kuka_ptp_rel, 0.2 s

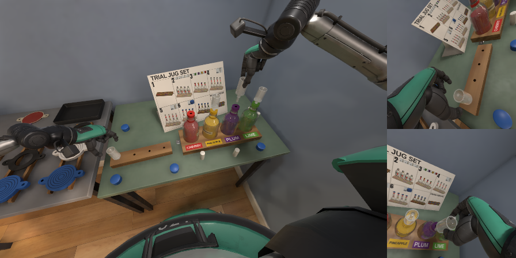R joints 68 73 -49 122 61 -90 59, 472 -304 325, 0 2 -100, 95 -31 -1, 16, tips 15 24 124, 15 66 125, 7 45 62, -11 43 56, -22 42 51. L joints 70 76 -87 113 79 -36 -4, 454 244 115, 1 0 -100, -76 65 -1, 43, tips 15 -7 124, 14 -86 126, 6 -44 74, -10 -40 66, -21 -39 60. Torso joints 313. Base. Head -14 48. Camera 102 -19 573, 61 -17 -78, -24 -97 1

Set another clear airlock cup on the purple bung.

R: PTP_REL {A1 -1.87, A2 -0.06, A3 -1.03, A4 -2.03, A5 -2.68, A6 2.15, A7 0.57}
R: GRIP(0.7)
L: PTP_REL {A1 -0.01, A2 0.06, A3 0.00, A4 0.05, A5 0.00, A6 0.02, A7 -0.01}
L: GRIP(43.1)
